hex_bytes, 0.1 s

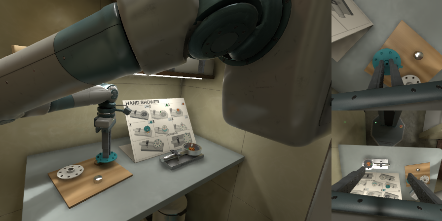R 77 -27 605, 1 100 -1, -85 1 -53, 128. L -224 347 617, -1 100 0, 8 0 -100, 16. Base. Camera 406, 2 22 97, 100 -8 0

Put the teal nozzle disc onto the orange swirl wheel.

8008008008008008000008B48047DB7F77FD8EEFF9800800800
